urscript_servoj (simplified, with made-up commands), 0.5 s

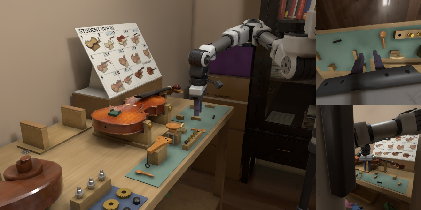R joints 63 104 -96 133 -86 82 68, 591 -8 56, 0 -11 -99, -1 99 -11, 28. Torso joints 628. Base. Camera 342 1081 464, 34 -88 -33, -93 -36 0
servoj([1.1048, 1.8204, -1.6716, 2.3249, -1.4986, 1.4291, 1.1936])
rq_move(191)
set_torso([0.628])
set_base([0.000, 0.000, 0.0000])

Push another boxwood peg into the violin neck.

servoj([0.9683, 1.7925, -1.7159, 2.4121, -1.5433, 1.4293, 1.4066])
set_base([0.000, 0.000, 0.0001])
